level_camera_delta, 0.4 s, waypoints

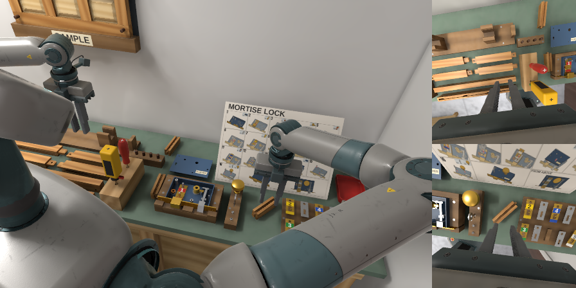R 206 707 591, -1 100 -1, 98 1 -21, 35. L -411 574 750, 0 100 -1, 98 0 -21, 24. Base. Camera 805, 3 64 77, 100 -5 0

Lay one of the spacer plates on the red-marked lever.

R607510465500501499500 L500500500 B500500500
